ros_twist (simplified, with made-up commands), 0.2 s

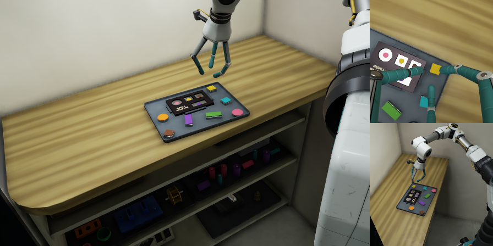R 484 -414 98, 28 -18 -95, -69 -73 -7, 36, tips 0 -24 200, 21 12 199, -21 12 199. Base. Camera 80 389 577, 43 -66 -61, -87 -49 -8

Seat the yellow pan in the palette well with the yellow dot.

twist: {linear: {x: 0.025, y: -0.053, z: -0.070}, angular: {x: -0.43, y: 0.08, z: 1.01}}
gripper: {position: 0.037}
thumb: {thumb_x: 0.000, thumb_y: 0.000, thumb_z: 0.000}
index: {index_x: 0.000, index_y: 0.000, index_z: 0.000}
middle: {middle_x: 0.000, middle_y: 0.000, middle_z: 0.000}
cmd_vel: {linear: {x: 0.000, y: 0.000}, angular: {z: 0.00}}
